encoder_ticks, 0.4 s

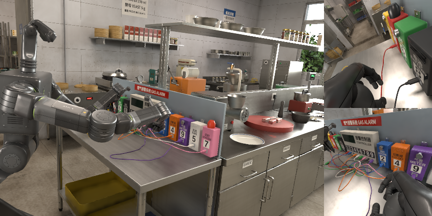R joints 80 19 -69 57 114 -64 -5, 576 18 134, -48 47 -74, 71 71 0, 14, tips 17 27 106, 17 67 108, 6 43 74, -10 40 66, -22 39 59. L joints 41 25 18 85 -36 -115 80, 437 596 86, 15 15 -98, 57 -82 -3, 26, tips 15 -26 124, 24 -67 125, 6 -67 126, -10 -41 66, -22 -39 60. Torso joints 249. Base. Camera 332 -1228 526, 24 95 -21, 97 -23 6
2953,2262,1262,2691,3350,1318,1991,14,17,27,106,17,67,108,6,43,74,-10,40,66,-22,39,59,2520,2332,2258,3018,1635,735,2954,26,15,-26,124,24,-67,125,6,-67,126,-10,-41,66,-22,-39,60,249,0,0,2048

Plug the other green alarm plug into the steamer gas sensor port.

2951,2277,1263,2718,3349,1323,2000,13,17,26,106,17,67,108,6,43,74,-10,40,65,-21,39,59,2513,2332,2259,3041,1634,724,2948,25,14,-27,124,24,-67,125,7,-67,126,-10,-41,66,-22,-40,59,249,-29,-20,2048
